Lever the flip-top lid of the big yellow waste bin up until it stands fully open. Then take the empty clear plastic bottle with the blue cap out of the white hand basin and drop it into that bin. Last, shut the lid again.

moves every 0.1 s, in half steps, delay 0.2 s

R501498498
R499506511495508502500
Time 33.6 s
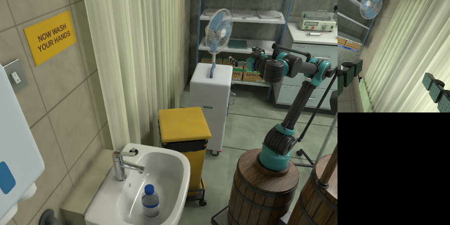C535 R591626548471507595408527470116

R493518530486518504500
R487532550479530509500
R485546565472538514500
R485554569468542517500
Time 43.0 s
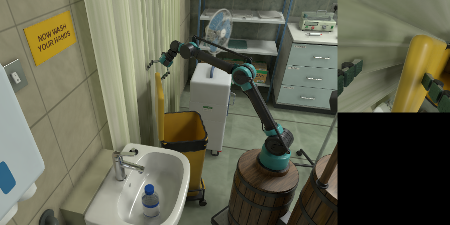C535 R475704649436577493576564509116

R557482420512490499500
R549486401514488499500
R540490397514486499500
R533492393514486499500
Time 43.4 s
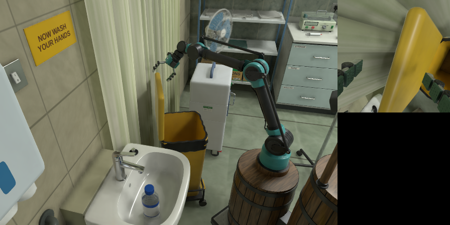C535 R486701634436577494575564518116

R529494393514486499500
R525496391513486498500
R524498393512486499469
R522500392513486500500
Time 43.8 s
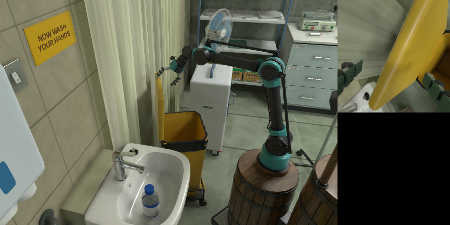C535 R492700610437578496573560533116

R521500391513486500500
R516500390514488499500
R516502390513488498500
R514502390512486499500
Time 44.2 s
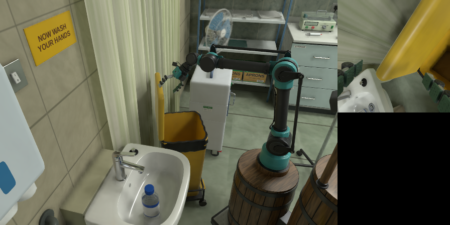C535 R496701587437578499569556546112

R513502391513486500500
R513504391513486500500
R512504390512486499500
R511504392512486499500
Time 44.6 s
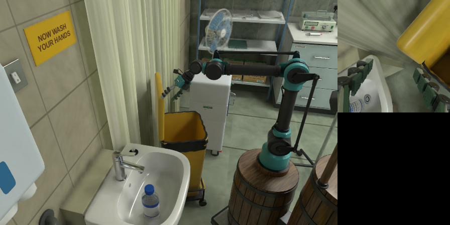C535 R499702563437578501564550558085

R509506391513486500500
R510506389513486500500
R507506390513486500500
R507508390512486499500
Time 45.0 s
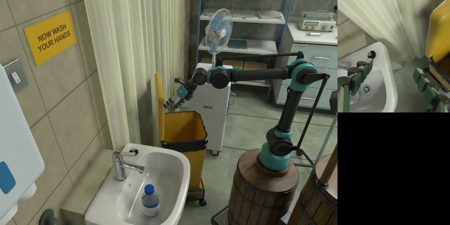C535 R501704539437578503558543569085

R507508390512486499500
R505508391513486500500
R505510391513484500500
R504512393512484499500
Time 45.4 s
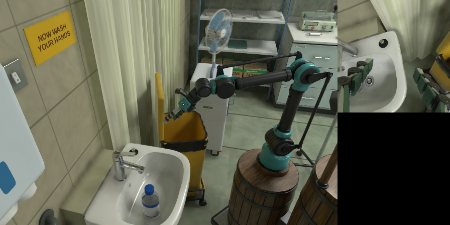C535 R502706515437577506550535579085

R502512392512486499500
R500512391512486499500
R500514391514486499500
R497514392514486499500
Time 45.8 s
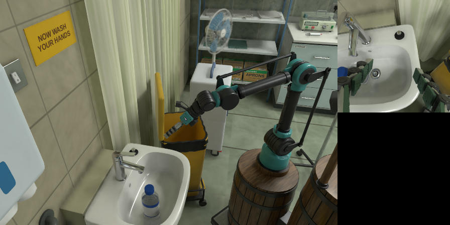C535 R502710491436577507541527587085

R497516392512486499500
R496518393512486499500
R494520394513486500500
R491524395513486500500
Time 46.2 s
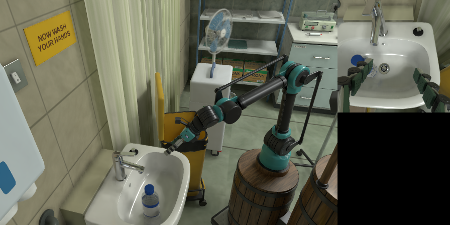C535 R501714467436576509533517593085

R488526396512486499500
R481532401512486499500
R473538411512486499500
R471540436512488499500
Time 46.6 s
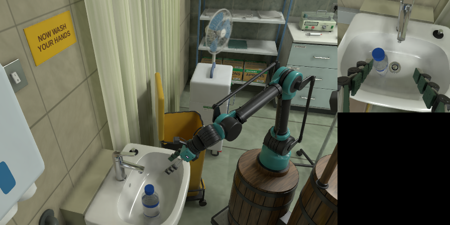C535 R498720444435575510523506597085

R472536464509492500500
R483522486
R496506495500498500500
hold
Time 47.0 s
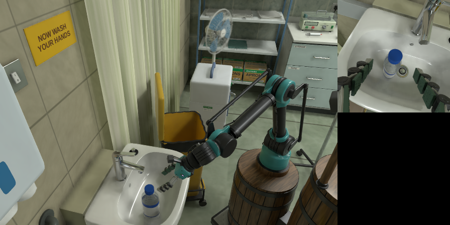C535 R492728434434574512517500599085

hold
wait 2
R503496504
R504496505
hold
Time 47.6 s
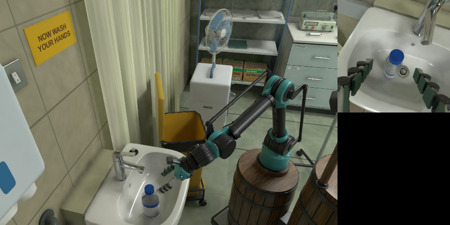C535 R492728434434574511517500599085

hold
hold
R490512506500500500489
R475528512
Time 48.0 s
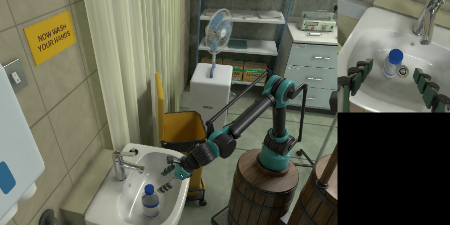C535 R492728435434574511517500599085

R465542515
R460550515
R459548512500498500500
R462542511
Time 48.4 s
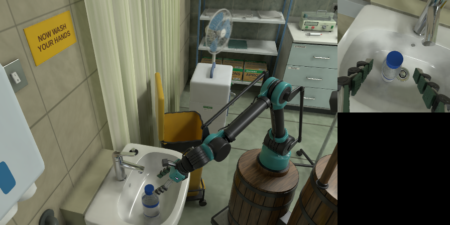C535 R485737437434574511517500599078

R471532507
R482522504
R492510502
hold
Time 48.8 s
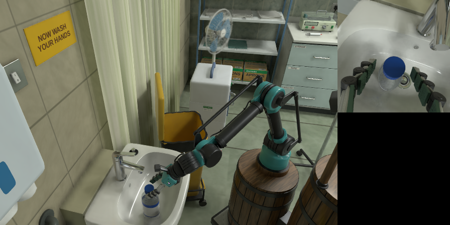C535 R478745439434574511516500599074

hold
hold
R502498501500500500466
hold
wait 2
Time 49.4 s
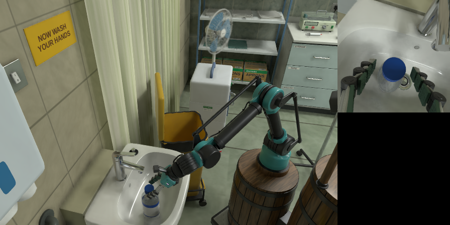C535 R477746439434575511516500599074

hold
hold
hold
hold
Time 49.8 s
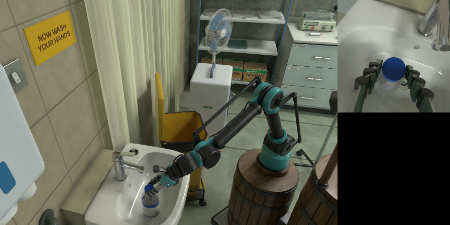C535 R477746439434575511516500599043

R510486499
R521468495
R528442495
R528416495
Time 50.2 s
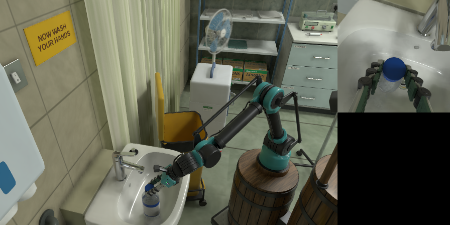C535 R479743438434575511516500599043

R524400497
R515394501
R509392505
R506390510
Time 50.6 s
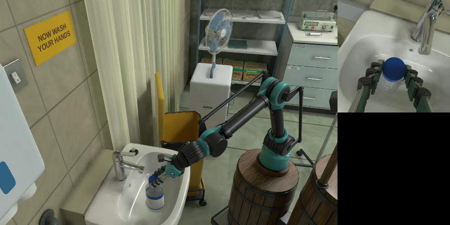C535 R484723438435575511516500599043

R507400517
R506416522
R507442517
R502472508
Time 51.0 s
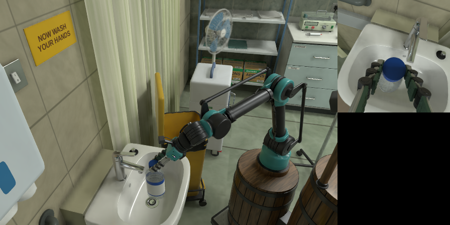C535 R485703441435575511516500599043

hold
hold
hold
R511492531
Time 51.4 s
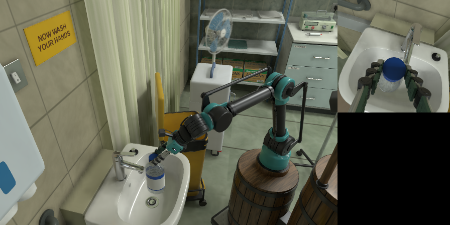C535 R485699442434575511516500599043

R518486564
R524486590
R525492600
R525496605500498500500
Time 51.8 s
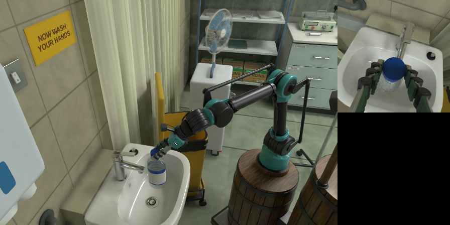C535 R488698454434574510516500599043

R526498607
R526500607
R527504606501500498500
R527506606
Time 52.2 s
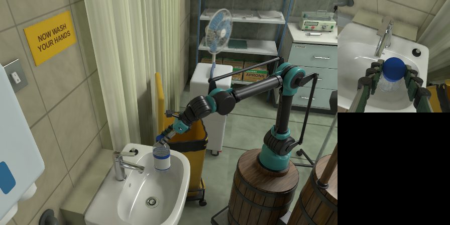C535 R493698477434574509514500599043

R527506606
R527508606
R527510606500500500500
R525512605
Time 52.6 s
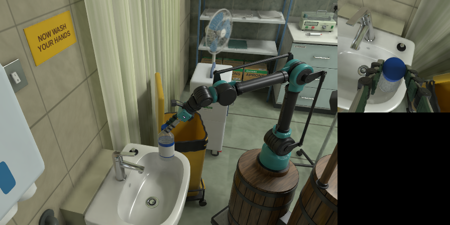C535 R498700501434575509514500599043

R525514605
R525516605
R525518605501500498500
R525520605
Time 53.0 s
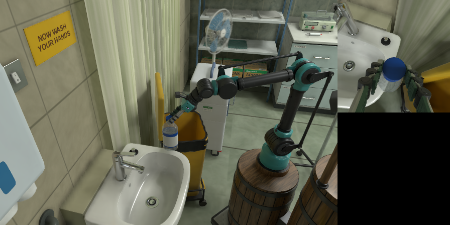C535 R503704524434575508513501599043

R526522603
R526524603
R524526602503500499500
R523528601
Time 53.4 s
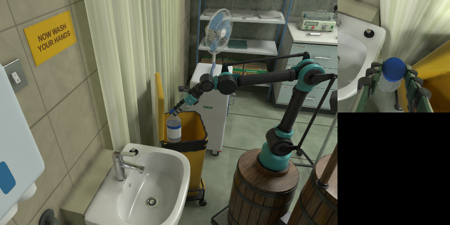C535 R508709547435575508513501599043

R524532599501500498500
R524536599
R525538597
R523542597
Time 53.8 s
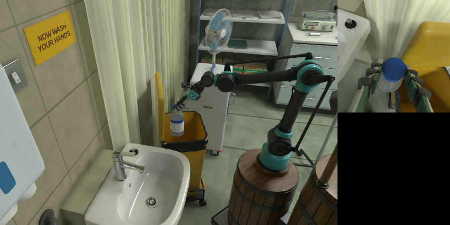C535 R513717569435575507512501599043

R524544595501500498500
R522548594
R521552591
R521558587
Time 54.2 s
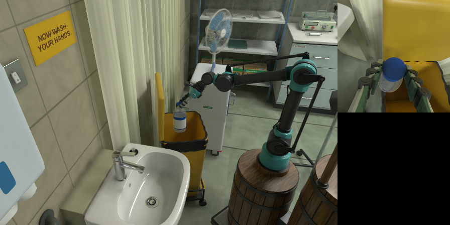C535 R518727590435576507511501599043

R520564584501500498500
R518568580
R519572574501500498500
R517578569
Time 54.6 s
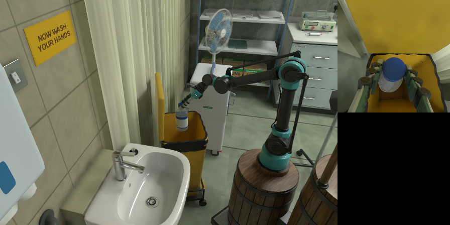C535 R522742609435576506511501599043

R515584560501500498500
R513590552
R510594544
R510598533501498498500
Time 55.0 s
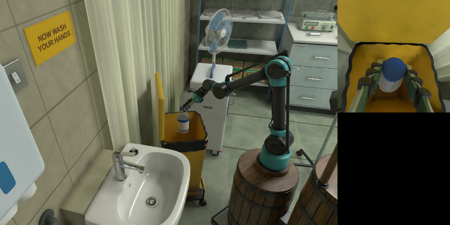C535 R525761623435576506510500599043

R508598523
R504584514
R502564505500500496500
R502534501
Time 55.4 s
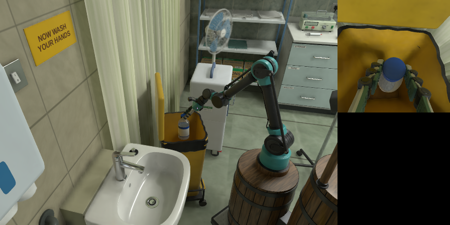C535 R526782628435575506509500600043

hold
hold
R501496498500500500500
R501496498500500500519
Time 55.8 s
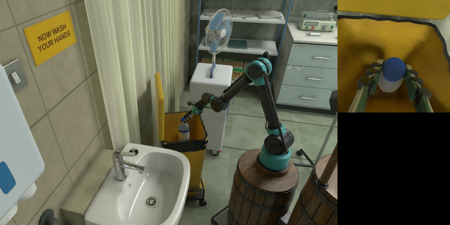C535 R527787629436577506509500600043

hold
hold
hold
hold
hold
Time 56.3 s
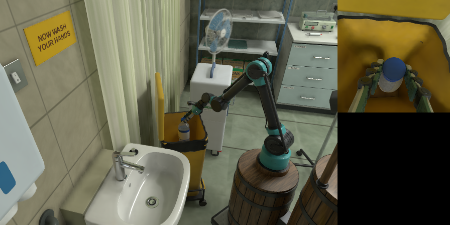C535 R527787629436577506509500600047

hold
hold
hold
hold
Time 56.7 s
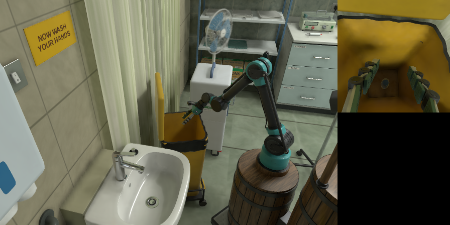C535 R527787629436577506509500600062

R501498498
hold
hold
R503464499491510500530
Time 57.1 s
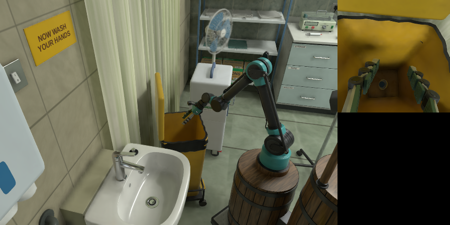C535 R527787629436577506509500600062

R504430502483520498500
R504410505479526498500
R499400511479528498500
R494396515476530498500
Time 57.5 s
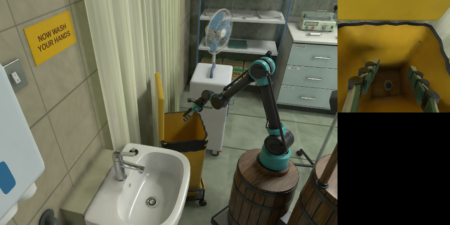C535 R527777629438578505519508598062

R489398517476530498500
R485400519476530498500
R480400521476530498500
R473400524476530498500
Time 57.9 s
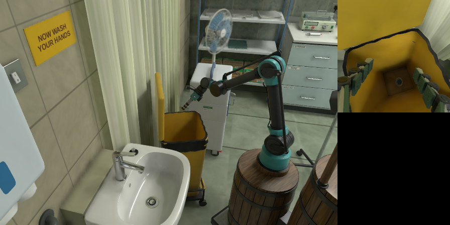C535 R525756632441581504540524588092

R470402527476530498500
R464406528475530500500
R460408528475530500500
R453412529476530498500
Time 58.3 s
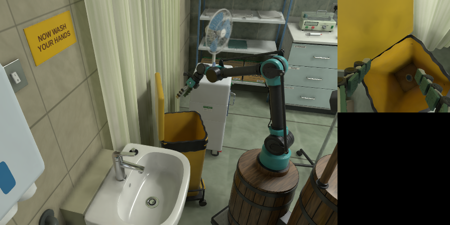C535 R520735638444583502559538571092

R448414529476530498500
R441420529476530498500
R434426530476532498500
R423438529476532498500
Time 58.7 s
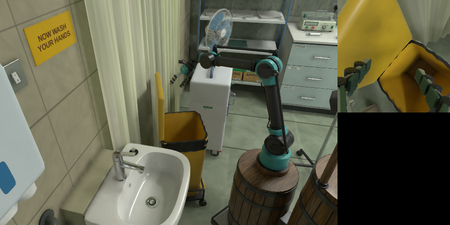C535 R509716644446584499574548548092

R415456527477530501500
R410488519478526502500
R413520510481524501500
R435540503488514501500
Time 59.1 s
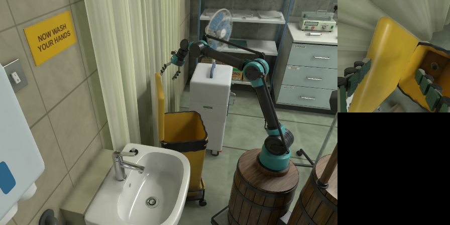C535 R492705650448585495583552521092

R462546500
R485528499
R496506498
hold
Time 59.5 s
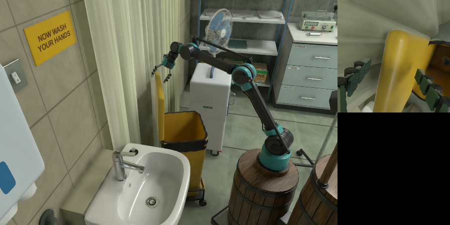C535 R480714651447585493584553510092

hold
hold
hold
hold
